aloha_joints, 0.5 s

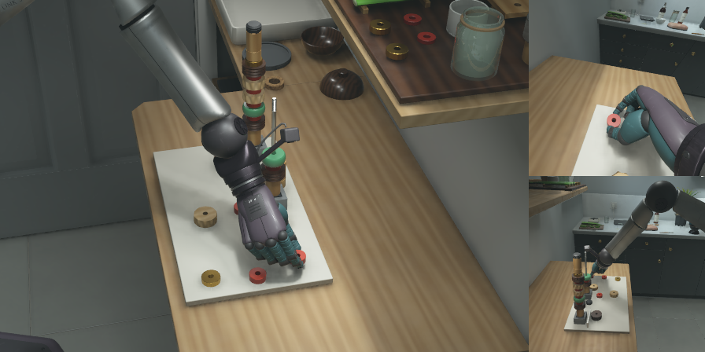R joints -23 69 -23 80 117 -21 -17, 710 -11 40, 47 11 -87, 22 -97 0, 13, tips 15 25 124, 15 63 126, 6 44 71, -10 40 63, -21 39 57. Torso joints 767. Base. Camera 815 -1092 1061, -12 78 -62, 99 15 1
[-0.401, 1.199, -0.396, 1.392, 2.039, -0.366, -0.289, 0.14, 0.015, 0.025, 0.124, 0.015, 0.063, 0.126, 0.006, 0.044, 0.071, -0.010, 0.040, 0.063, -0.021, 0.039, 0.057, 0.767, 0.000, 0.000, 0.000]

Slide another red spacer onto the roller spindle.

[-0.493, 0.895, -0.376, 1.639, 2.021, -0.421, -0.362, 0.00, 0.016, 0.034, 0.122, 0.016, 0.055, 0.123, 0.006, 0.044, 0.066, -0.010, 0.040, 0.059, -0.021, 0.040, 0.053, 0.767, 0.000, 0.000, 0.000]
